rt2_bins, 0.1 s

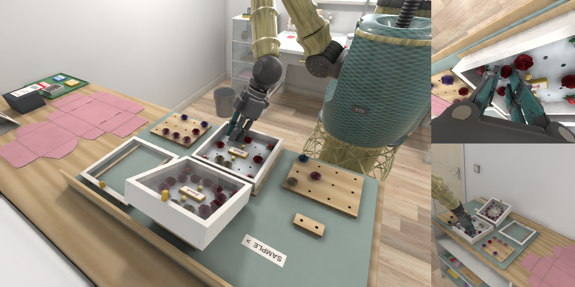R 641 -275 58, 36 -21 -91, 51 86 0, 21. Base. Camera 1130 94 528, -56 -53 -64, -67 74 -4

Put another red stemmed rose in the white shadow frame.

0 128 128 128 128 128 128 182 128 128 128
